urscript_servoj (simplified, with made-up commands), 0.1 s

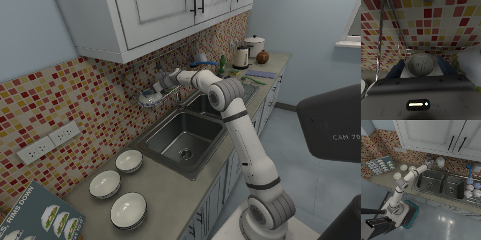R joints 14 35 70 64 35 103, 854 -83 1155, 83 32 -46, 36 -93 0, 90. Torso joints 446. Base. Camera -4 398 1630, 63 -50 -59, -67 -74 -8
servoj([0.2471, 0.6140, 1.2269, 1.1103, 0.6067, 1.7970])
rq_move(47)
set_torso([0.446])
set_base([0.000, 0.000, 0.0000])

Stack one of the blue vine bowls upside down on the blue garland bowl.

servoj([0.2608, 0.5821, 1.2591, 1.1155, 0.6184, 1.7864])
set_base([0.000, 0.000, -0.0001])
